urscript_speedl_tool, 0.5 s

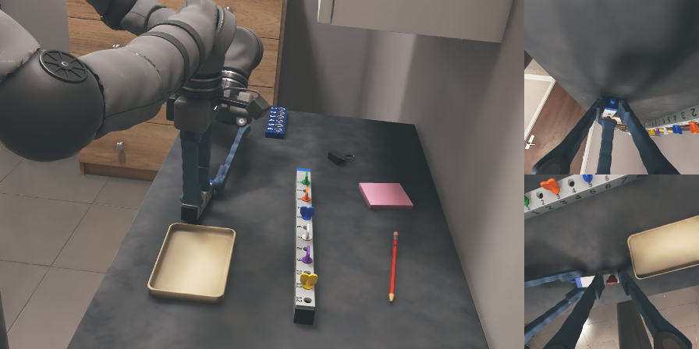R -64 476 819, 0 100 0, -18 0 -98, 31. L -52 501 896, -14 71 -69, 98 0 -20, 24. Camera 525, 4 47 88, 100 -8 0

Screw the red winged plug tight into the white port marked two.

speedl(in_tool([-0.001, 0.001, 0.000, -0.02, 0.00, -1.30]), a=5) # right
rq_move(198) # right
speedl(in_tool([0.000, 0.000, 0.000, 0.00, 0.00, 0.00]), a=5) # left
rq_move(255) # left
